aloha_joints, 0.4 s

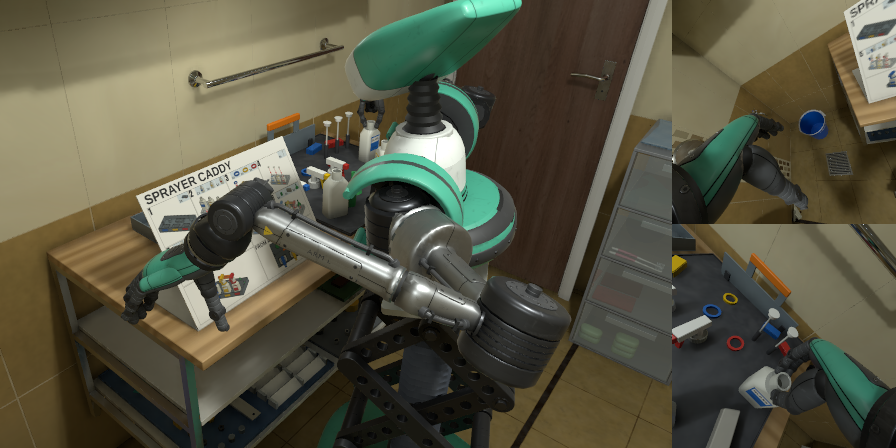R joints 121 112 -105 68 100 -64 -36, 293 -753 137, -1 1 -100, 98 -20 -1, 22, tips 15 25 125, 24 62 126, 6 63 126, -10 40 66, -21 39 59. L joints 91 130 -62 133 105 -67 7, 302 438 282, -1 0 -100, -100 0 1, 96, tips 15 12 123, 21 -106 124, 4 -106 125, -12 -107 122, -28 -104 102. Torso joints 241. Base. Camera -43 959 797, 21 -83 -52, -96 -27 4
[1.581, 2.275, -1.077, 2.327, 1.839, -1.170, 0.115, 1.00, 0.015, 0.012, 0.123, 0.021, -0.106, 0.124, 0.004, -0.106, 0.125, -0.012, -0.107, 0.122, -0.028, -0.104, 0.102, 2.118, 1.962, -1.825, 1.184, 1.746, -1.113, -0.636, 0.23, 0.015, 0.025, 0.125, 0.024, 0.062, 0.126, 0.006, 0.063, 0.126, -0.010, 0.040, 0.066, -0.021, 0.039, 0.059, 0.241, 0.000, 0.000, 0.000]

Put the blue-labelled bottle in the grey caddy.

[1.581, 2.275, -1.078, 2.327, 1.839, -1.169, 0.114, 1.00, 0.015, 0.012, 0.123, 0.021, -0.106, 0.124, 0.004, -0.106, 0.125, -0.012, -0.107, 0.122, -0.028, -0.104, 0.102, 2.107, 1.960, -1.787, 1.197, 1.730, -1.138, -0.616, 0.05, 0.017, 0.044, 0.120, 0.022, 0.051, 0.123, 0.006, 0.055, 0.123, -0.010, 0.040, 0.063, -0.020, 0.039, 0.056, 0.241, 0.000, 0.000, 0.000]
